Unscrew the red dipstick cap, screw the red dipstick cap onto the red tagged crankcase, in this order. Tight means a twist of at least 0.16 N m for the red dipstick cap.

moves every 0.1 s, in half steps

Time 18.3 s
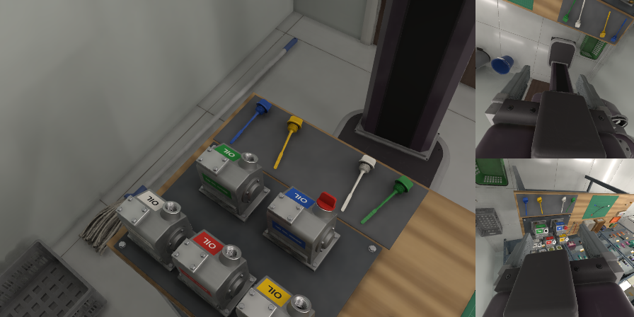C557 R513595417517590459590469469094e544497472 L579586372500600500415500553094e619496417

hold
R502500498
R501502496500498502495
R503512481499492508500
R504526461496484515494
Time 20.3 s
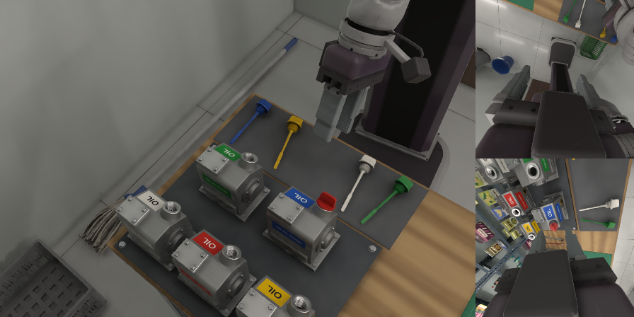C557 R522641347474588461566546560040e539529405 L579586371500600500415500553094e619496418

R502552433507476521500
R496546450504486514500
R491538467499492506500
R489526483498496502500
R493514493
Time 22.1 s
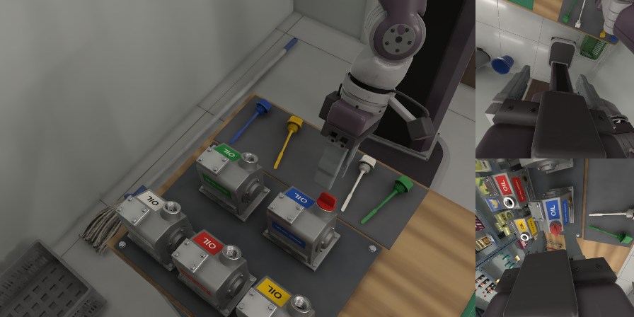C557 R521653335469587461553550569037e540545396 L579586371500600500415500553094e619496418

R502514490
R502526484498500500493
R497530480
R493528483
R495518491
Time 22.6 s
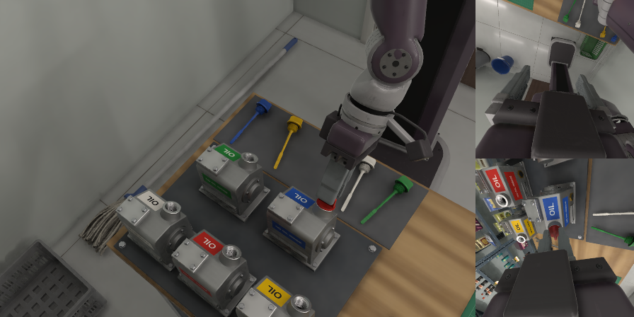C557 R521659331469586461553550569017e539553393 L579586371500600500415500553094e619496418

R495508497
R498502500500500500500
hold
hold
R500496502500500500483
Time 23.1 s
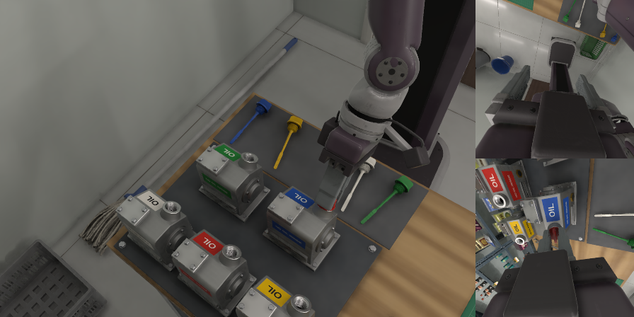C557 R520662330469587461553550569017e539554392 L579586371500600500415500553094e619496418

hold
hold
hold
hold
hold
R498498502507480509500
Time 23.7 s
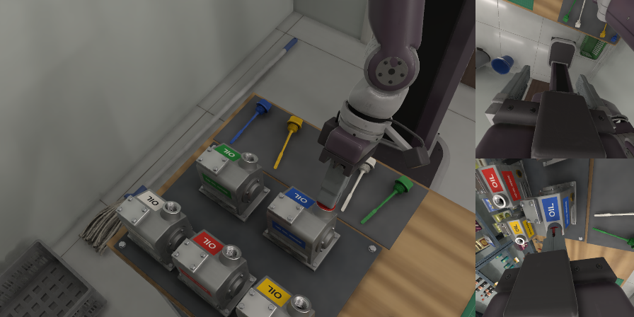C557 R520661330469587461552550569004e539554393 L579586371500600500415500553094e619496418

R498498502515458518500
R498498502525434529500
R500498502530416536500
R500498502534408539500
R500498502534408539500
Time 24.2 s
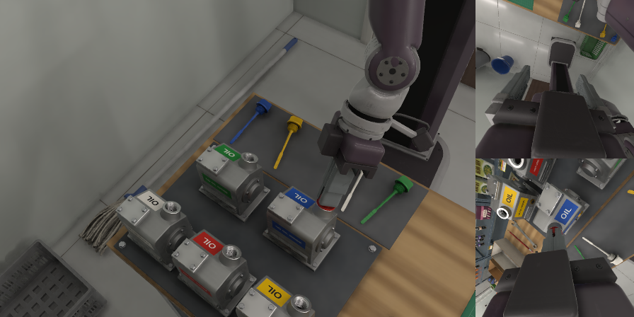C557 R520661330469586461480534592004e539554392 L579586371500600500415500553094e619496417

R501498504534408539500
R499498504534408539500
R499498504534408539500
R499498504536408539500
R499498504536408539500
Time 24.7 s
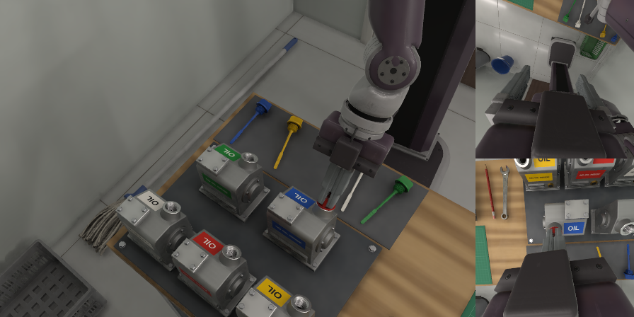C557 R520661330469586460412489546004e539554393 L579586371500600500415500553094e619496418

R499498504534410539500
R499498504534410539500
R499498504535410541500
R499498504535408541500
R499498504537408541500
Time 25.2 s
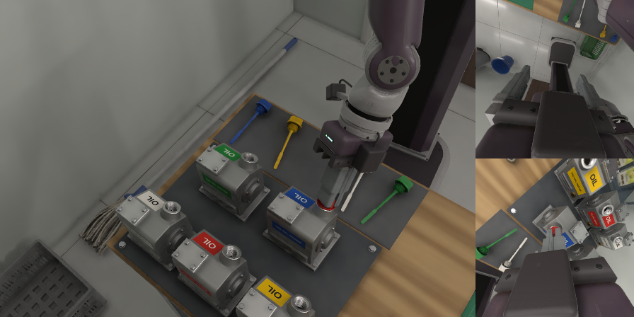C557 R520661330469586460416455468004e539554393 L579586371500600500415500553094e619496418

R499498504537410541500
R499498504532416538531
R499498504520446525500
hold
R499500504502498502500
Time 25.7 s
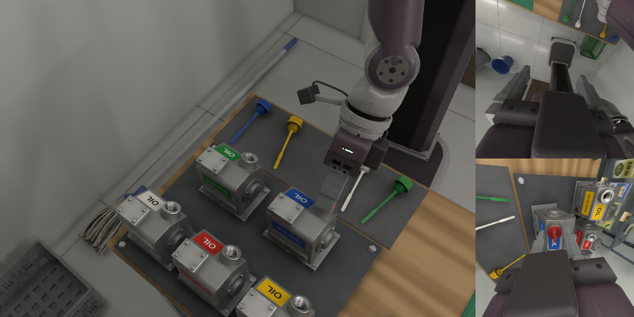C557 R520661330469586461462451421035e539554393 L579586371500600500415500553094e619496418

R500500502497508496500
R500498502485540482500
R501498504471576468500
R500498502463596459500
R500498502463598457500
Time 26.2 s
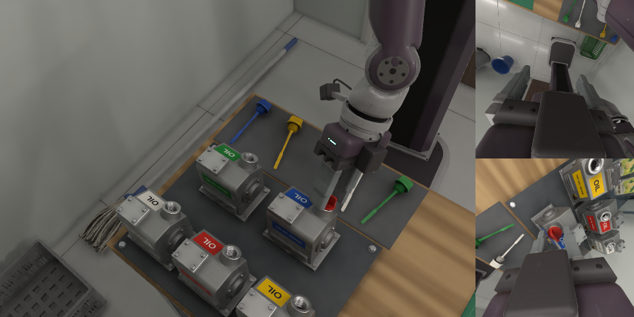C557 R520661330469586461423453457035e539554393 L579586371500600500415500553094e619496418

R498498502463598457500
R499498504463598457500
R501498504463598457500
R501498504463598457500
R501498504463598457500
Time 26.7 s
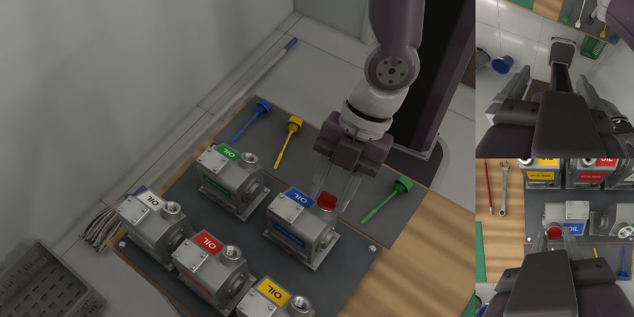C557 R520661330469587461418496557035e539554393 L579586371500600500415500553094e619496418

R500498502461598457500
R500498502461598457500
R500496502463598457500
R499498504463598457500e497496496 Le500502498
R498498502463598457500
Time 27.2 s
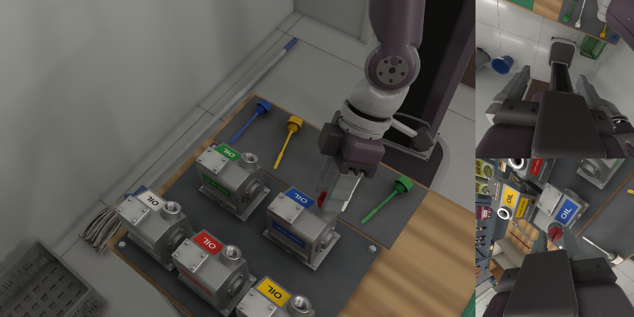C557 R520661330469587461490538592035e539554393 L579586371500600500415500553094e619496418

R501500504463598457500
R500498502461598457500
R500498502461598457500
R500498502463598457500
R500498502463598457500
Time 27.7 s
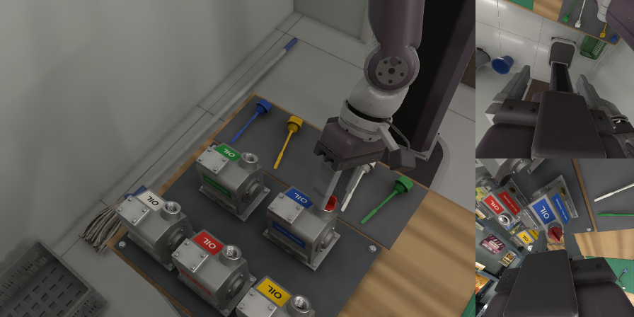C557 R520661330469587461582545535035e539554393 L579586371500600500415500553094e619496418

R499498504463600457500
R499498504463598457500
R500498502463598457500
R500498502463598457500
R501498504463600457500
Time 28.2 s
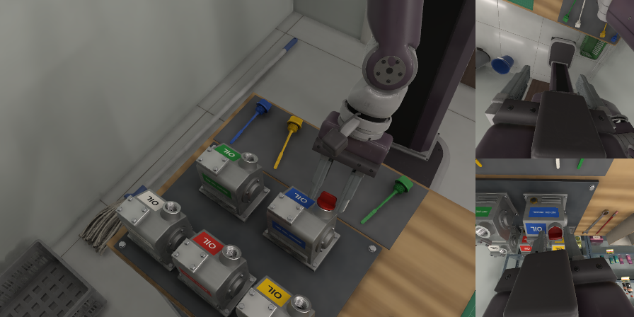C557 R520661330469587461582504443035e539555393 L579586371500600500415500553094e619496418

R500496502463598459500
R501498504463598459500e502500498 Le502500498
R501498504463598457500
R501500504466592461500
R498498502478558475500
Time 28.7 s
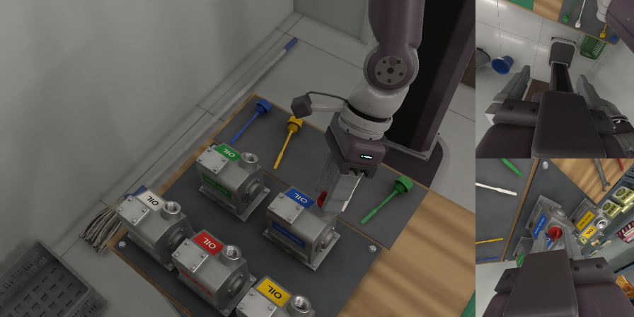C557 R520661330469587461506461408035e539555394 L579586371500600500415500553094e619496418

R498498502491522491500
hold
hold
R500498502500498500465
hold
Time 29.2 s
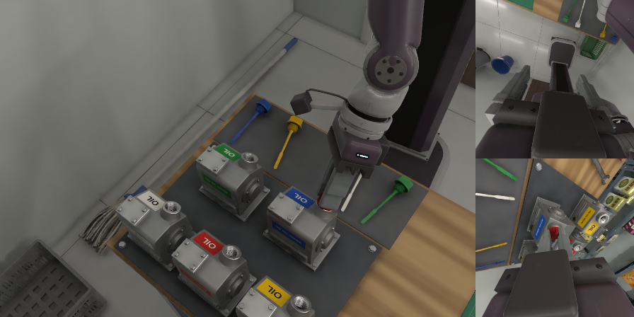C557 R520661330469586461501459409017e539555394 L579586371500600500415500553094e619496418

hold
hold
R501498504502494502500
R501498504515460518500
R501498504530424534500
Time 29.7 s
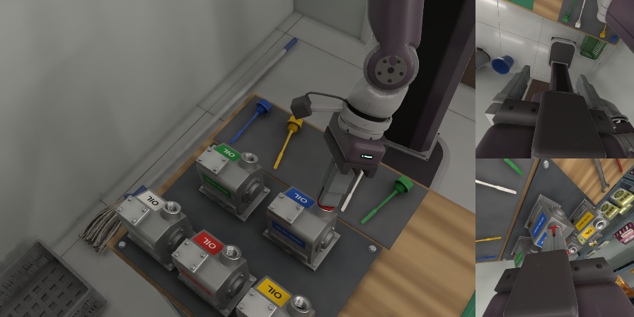C557 R520661330469586460514463408004e539555394 L579586371500600500415500553094e619496418

R501498504537406541500
R501498504537404543500
R501498504537402543500
R501498504539402541500
R501498504539402543500
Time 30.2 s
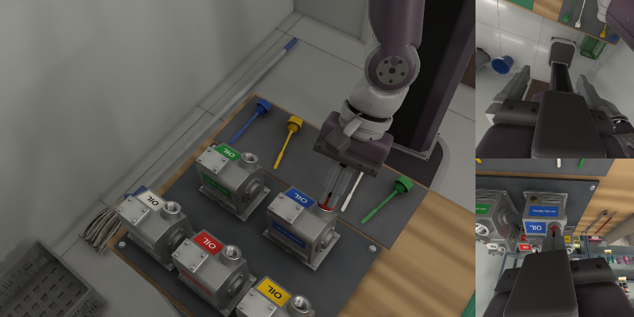C557 R520661330469586461591515462004e539554393 L579586371500600500415500553094e619496418

R499498506537404543500
R499498506537404543500
R499498506537402543500
R499498506537402543500
R499498504537404543500
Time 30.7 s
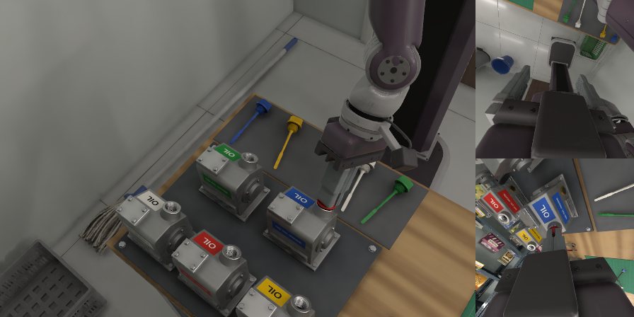C557 R521661330469586460570549553004e539554393 L579586371500600500415500553094e619496418

R497498505537404543500
R497498505537402543500
R497498505537402545500
R497498505537404545500
R497498505537404543500
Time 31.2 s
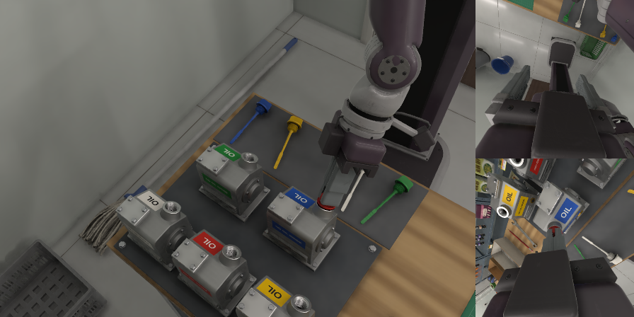C557 R521661330469586460489538592004e539554393 L579586371500600500415500553094e619496418

R496498503537404543500
R496498503537402543500
R496498503537402543500
R496498503537402543500
R496498503537404543500
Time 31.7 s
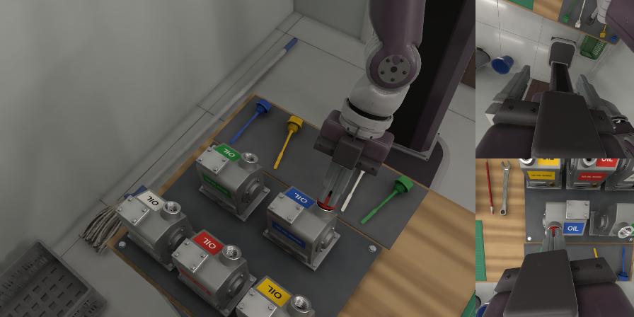C557 R521661330469586460409486540004e539554393 L579586371500600500415500553094e619496417

R498498502537404543500
R498498502537402543500
R498498500539402543500
R498498502537404543500
R498498502537404543500
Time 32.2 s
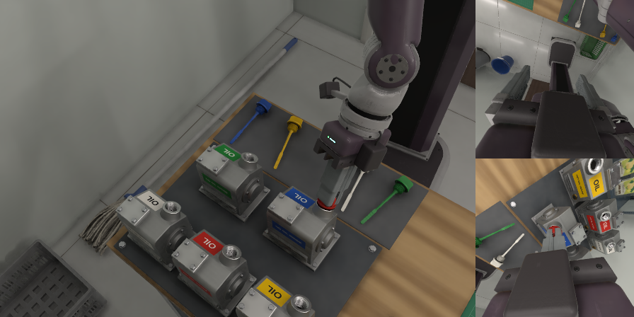C557 R520661330469587460423453457004e539554393 L579586371500600500415500553094e619496417

R500498502535408541531
R500498502522442527500
hold
hold
R500498502497506496500
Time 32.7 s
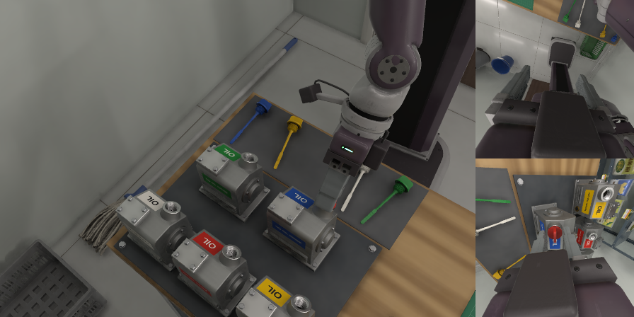C557 R520661330469587461459451423035e539554393 L579586371500600500415500553094e619496418

R500498502485540482500
R498498502470578466500
R498498502463596459500
R500498502463598457500
R501498504463598457500
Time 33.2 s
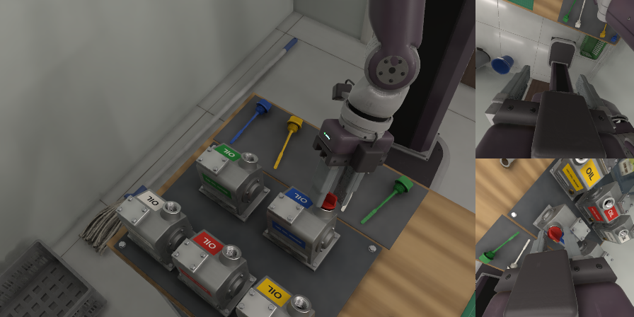C557 R520661330469587461409462487035e539554393 L579586371500600500415500553094e619496418

R501498504461598457500
R501498504463598457500
R500498502463598457500
R498498502463598457500
R499498504463598457500
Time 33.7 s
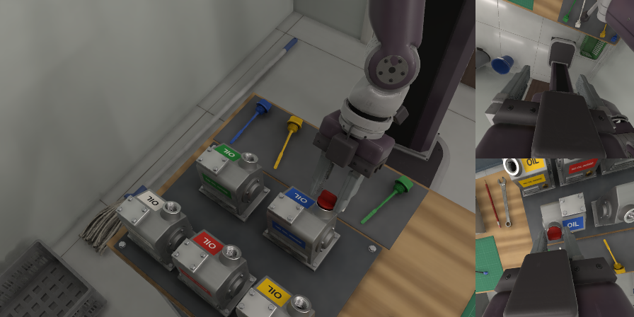C557 R520661330469587461432508573035e539554393 L579586371500600500415500553094e619496418

R500498502461598457500
R500498502461598457500
R500498502463598457500e499498496 Le500502498
R500496502463598457500
R501500504463598457500
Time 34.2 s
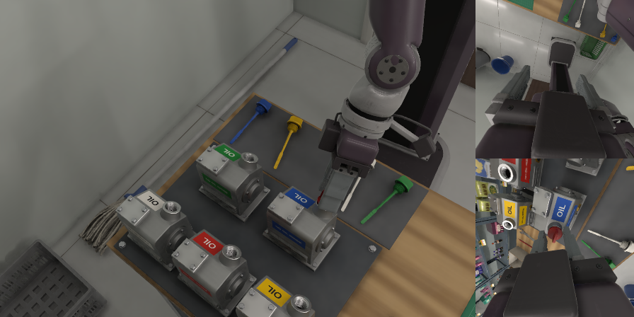C557 R520661330469587461523547585035e539554393 L579586371500600500415500553094e619496418

R500498502463598457500
R498498502463598457500
R499498504461598457500
R501498504461598457500
R500498502463598457500
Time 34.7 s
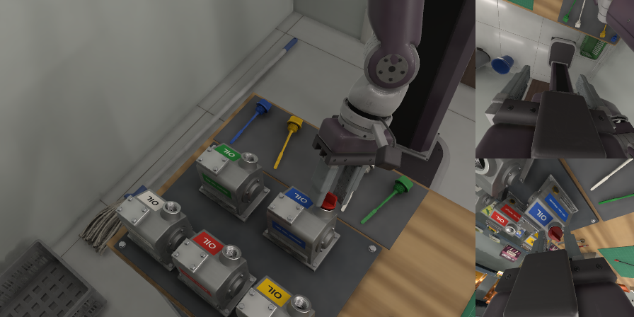C557 R520661330469586460588542522035e539554393 L579586371500600500415500553094e619496418

R500498502463598457500
R500498502463598457500e499498496 Le500502498
R501498504463598457500
R499500504463598457500
R500498502463600457500
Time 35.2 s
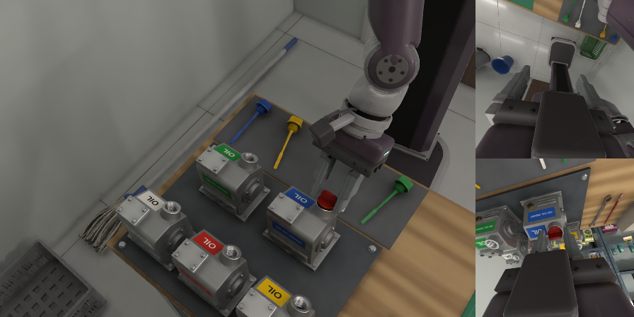C557 R520661330469586460575497434035e539554393 L579586371500600500415500553094e619496418

R501498504463600457500
R501498504463598457500
R501498504466590461500
R498498502478558475500
R498498502493522491500
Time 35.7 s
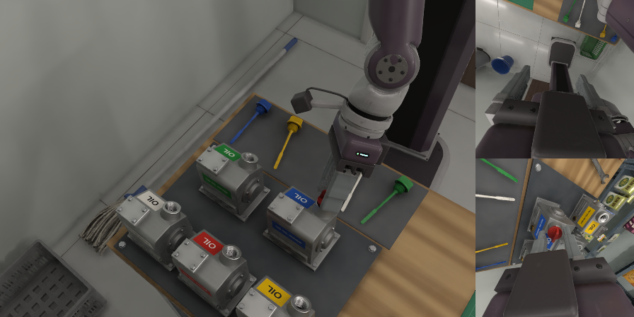C557 R520661330469586460500458409035e539554393 L579586371500600500415500553094e619496418

hold
hold
R501498504500500500465
hold
hold
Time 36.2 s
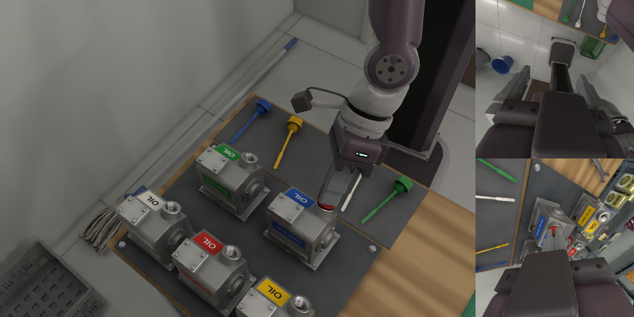C557 R520661330469587461498458409004e539554393 L579586371500600500415500553094e619496418

hold
R500498502503494504500
R500498502515460518500
R501498504530422534500
R501498504537406541500
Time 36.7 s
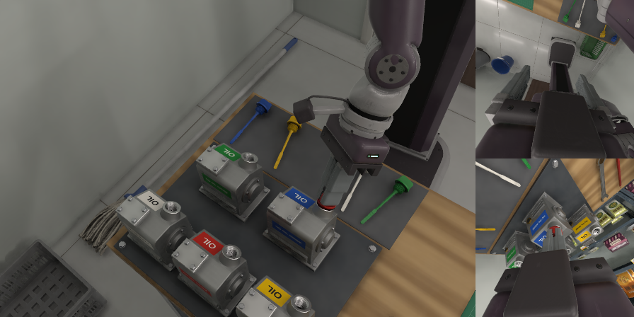C557 R520661330469586461530469409004e539554393 L579586371500600500415500553094e619496418

R501498504537402543500
R501498504537402543500
R501498504537402541500
R499498504539402541500
R499500504539402543500
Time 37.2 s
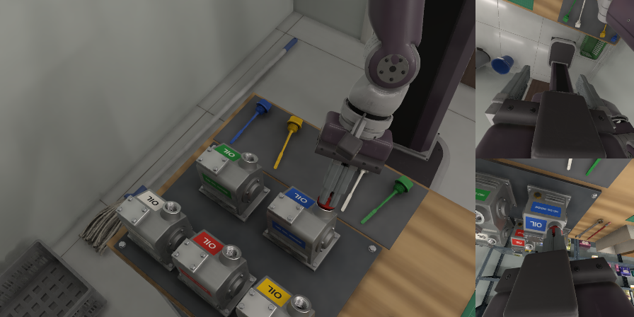C557 R520661330469587460595523478004e539554393 L579586371500600500415500553094e619496418

R499498504537402543500
R499498504537404543500
R499498504537402545500
R499498504537402545500
R499498504537402543500
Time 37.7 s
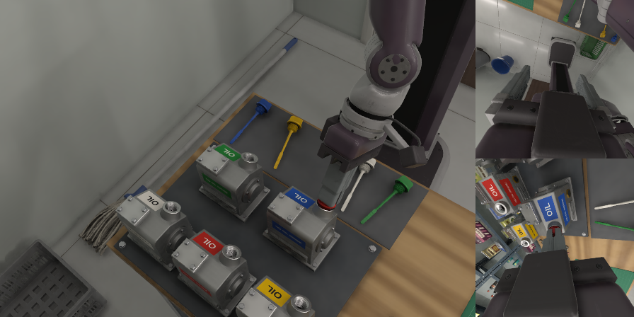C557 R521661330469586460556550566004e539553393 L579586371500600500415500553094e619496418

R497498505537402543500
R497498505537402545500
R497498505537402545500
R496498503537402543500
R496498503537404543500
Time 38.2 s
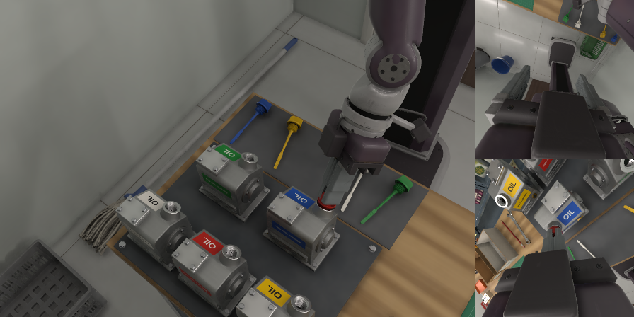C557 R521661330469587461461527588004e539553393 L579586371500600500415500553094e619496418

R496498503537404543500
R496498503537402543500
R496498503537402543500
R498498502537402543500
R498498502537402543500
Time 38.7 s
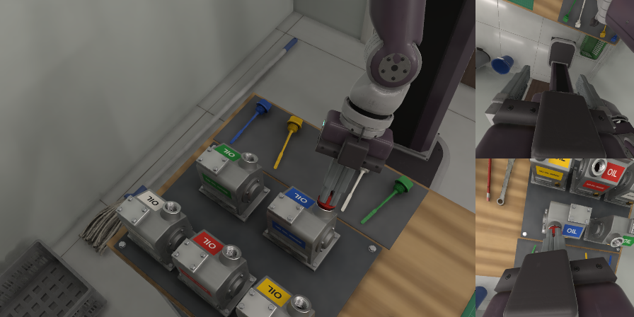C557 R521661330469586460407481532004e539553393 L579586371500600500415500553094e619496418

R498498502539402543500
R498498502539402543500
R498498502537402545500
R498498502537402545500
R498500502535408541531
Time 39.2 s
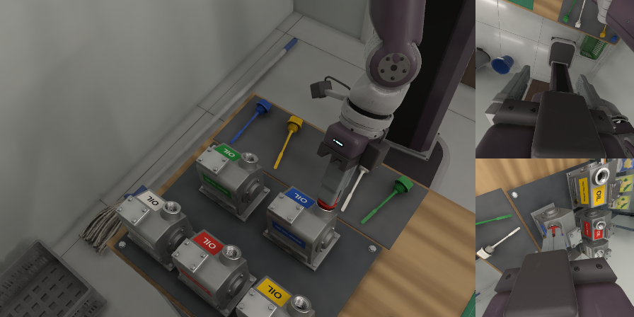C557 R520660330469586461443450435006e539553393 L579586371500600500415500553094e619496418

R498500502522442525500
hold
R500496502500498502500
R503496504498506498500
R501498504485540482500
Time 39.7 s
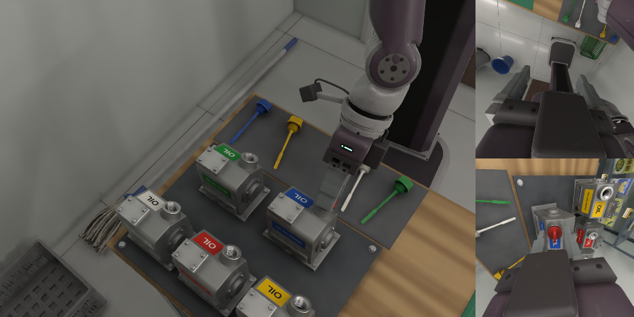C557 R520661330469587461458450424035e539553393 L579586371500600500415500553094e619496418

R500498502470578466500
R500498502463596459500
R500498502463598457500
R498498502463598457500
R499498504463598457500
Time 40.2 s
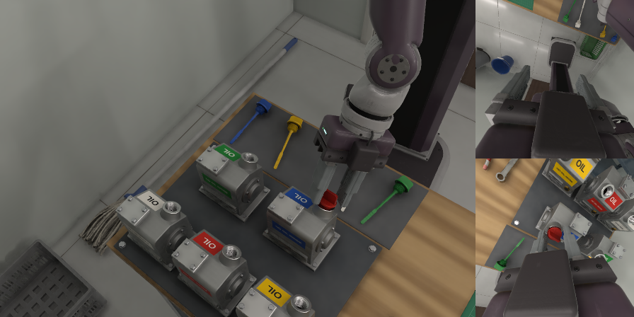C557 R520661330469587461405469507035e539553393 L579586371500600500415500553094e619496418

R501500504463598457500
R500498502463598457500
R500498502463598457500
R499498504463598457500
R500498502461598457500
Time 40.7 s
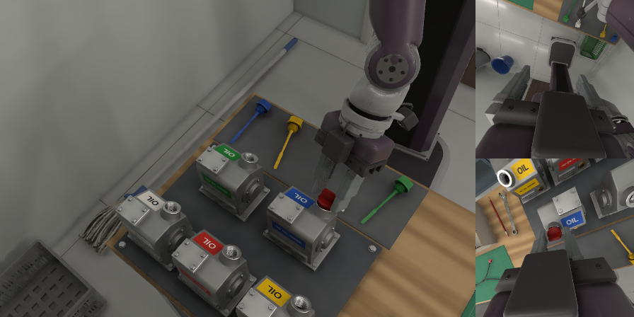C557 R520661330469587461447518583035e539554393 L579586371500600500415500553094e619496418

R500498502461598457500
R500498502463598457500e499498496 Le500502498
R499496504463598457500
R501498504463598457500
R500498502461598457500
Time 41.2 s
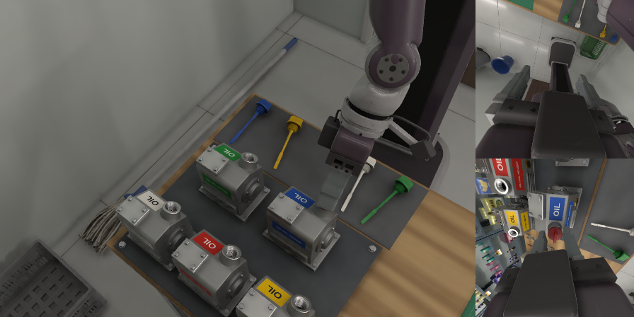C557 R520660330469587461542549576035e539553393 L579586371500600500415500553094e619496418

R500498502463598457500
R500498502463598457500
R500498502463598457500
R501498504463598457500
R499498504463598457500e499498496 Le500502498
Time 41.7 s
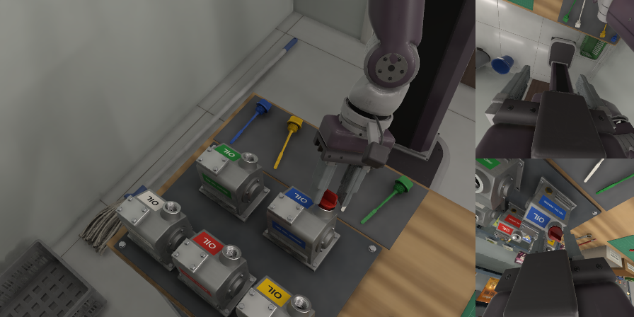C557 R520660330469587461595531494035e539554393 L579586371500600500415500553094e619496418

R498498502463598457500
R500500502463598459500
R500498502463600459500
R501498504463600457500
R501498504463598457500
